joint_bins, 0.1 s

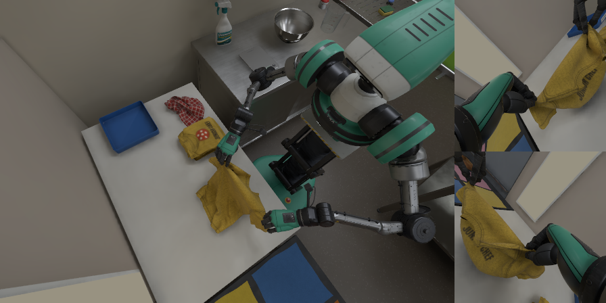R joints 22 41 -26 119 37 -54 13, 514 -120 1026, 33 19 -93, 80 46 38, 0, tips 12 42 125, 21 51 126, 1 51 126, -13 47 122, -28 49 109. L joints 29 59 -35 119 47 -42 20, 512 163 1025, 31 -18 -93, -81 46 -36, 0, tips 12 -43 124, 21 -49 125, 2 -50 126, -12 -47 122, -27 -49 110. Torso joints 346. Base. Camera 752 169 1916, -27 -34 -90, -84 55 5

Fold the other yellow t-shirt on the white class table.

133 125 128 126 127 125 129 0 128 128 128 128 128 128 128 128 128 128 128 128 128 128 128 132 125 129 126 126 124 130 0 128 128 128 128 128 128 128 128 128 128 128 128 128 128 128 128 128 128 128
